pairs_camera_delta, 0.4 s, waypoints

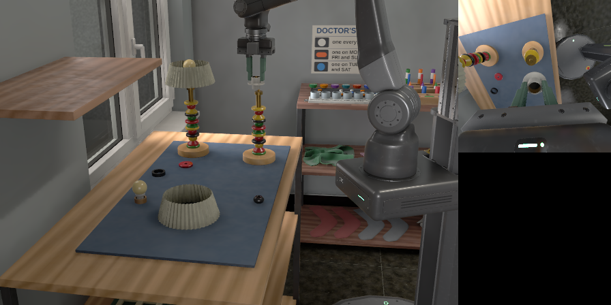R 86 -240 1799, 2 94 34, 95 9 -31, 29. Base. Camera 699, -2 -94 -34

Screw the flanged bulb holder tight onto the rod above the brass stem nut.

position x=+10 y=-20 z=+41 rotation rx=+0.1 ry=-5.0 rz=-2.1 grip=-8 | base forward=+0 left=+0 turn_left=+0.0
